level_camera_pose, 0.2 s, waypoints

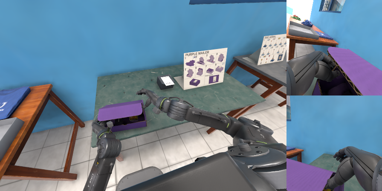R -19 386 318, -72 68 14, -17 -38 91, 70, tips 9 -3 104, 18 80 105, 3 80 105, -11 81 102, -24 81 89. L -220 478 268, 4 44 90, 100 0 -4, 0, tips 15 -33 104, 20 -45 106, 4 -44 105, -10 -40 101, -23 -40 92. Base. Camera 1374, 0 74 68, 100 0 0
R495596329428568514483462591070t500500500i500500500m500500500r500500500l500500500 L445620317504544590600500496000t500500500i500500500m500500500r500500500l500500500 B500500500

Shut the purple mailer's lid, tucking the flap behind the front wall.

R486593327436577502462467586069t505501501i500500499 L445620317504544590600500495000t498484493i495517492m500501500
